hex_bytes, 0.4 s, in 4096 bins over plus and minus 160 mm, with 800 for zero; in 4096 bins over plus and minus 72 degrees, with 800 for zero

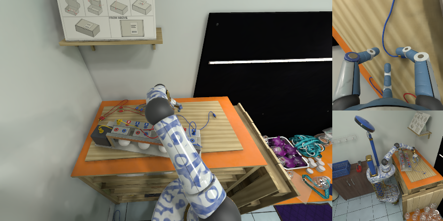R 63 677 637, 38 91 17, -83 42 -36, 44, tips 0 -30 147, 26 15 147, -26 15 147. Base. Head -3 46. Camera 1598, 0 72 70, 100 0 0

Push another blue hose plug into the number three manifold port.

6E95ED57278279870189180077D800875838801797839801800800800800800
